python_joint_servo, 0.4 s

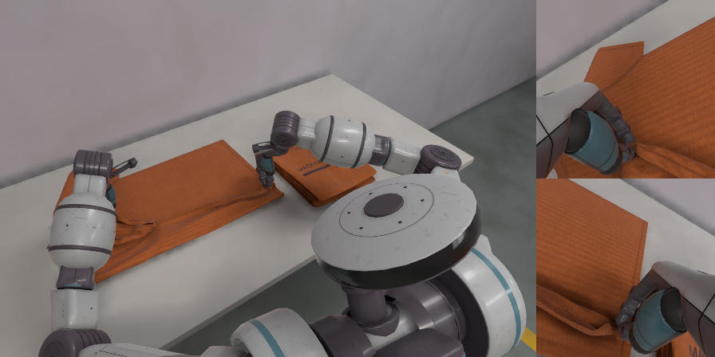R joints 115 43 -75 100 64 -87 58, 798 -150 837, -26 1 -97, 96 -5 -26, 0, tips 21 55 150, 31 66 153, 6 67 153. L joints 89 40 -30 90 43 -103 38, 844 353 844, -24 -9 -97, -93 -28 26, 0, tips 23 -53 151, 31 -70 155, 6 -66 152. Torso joints 280. Base. Camera -138 375 1792, 66 -37 -66, -46 -89 4
right.servo_j([1.999, 0.746, -1.306, 1.750, 1.119, -1.518, 1.013])
right.gripper.move(0.000)
right.move_thumb(0.021, 0.055, 0.150)
right.move_index(0.031, 0.066, 0.153)
right.move_middle(0.006, 0.067, 0.153)
left.servo_j([1.558, 0.702, -0.526, 1.572, 0.758, -1.789, 0.662])
left.gripper.move(0.000)
left.move_thumb(0.023, -0.053, 0.151)
left.move_index(0.031, -0.070, 0.155)
left.move_middle(0.006, -0.066, 0.152)
torso.move(0.280)
base.move(0.000, 0.000, 0.000)

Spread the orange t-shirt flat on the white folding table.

right.servo_j([1.991, 0.783, -1.299, 1.798, 1.119, -1.532, 1.041])
right.move_thumb(0.024, 0.069, 0.144)
right.move_index(0.029, 0.054, 0.148)
right.move_middle(0.006, 0.063, 0.151)
left.servo_j([1.553, 0.695, -0.528, 1.599, 0.761, -1.802, 0.670])
left.move_thumb(0.025, -0.072, 0.143)
left.move_index(0.029, -0.055, 0.148)
left.move_middle(0.006, -0.062, 0.151)
base.move(0.012, 0.000, 0.015)
